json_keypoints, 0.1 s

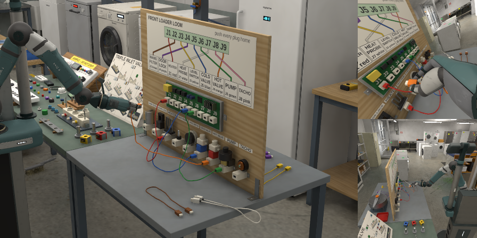R 237 594 268, -31 89 -35, 95 31 -5, 5, tips 14 31 124, 16 58 126, 7 45 63. Base. Camera 2340 -228 995, -85 41 -33, 44 90 -1
{"arm": {"points": [274.2, 488.0, 309.5, 225.1, 590.3, 268.5, 249.1, 598.2, 267.1], "thumb": [13.7, 31.0, 123.9], "index": [15.7, 57.8, 126.1], "middle": [6.6, 44.8, 63.1]}, "base": [0.0, 0.0, 0.000]}

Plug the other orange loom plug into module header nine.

{"arm": {"points": [273.8, 487.7, 309.6, 227.6, 591.0, 268.4, 246.6, 597.2, 267.3], "thumb": [15.8, 49.8, 117.4], "index": [19.6, 38.8, 119.0], "middle": [6.6, 44.9, 63.1]}, "base": [0.0, 0.0, 0.001]}
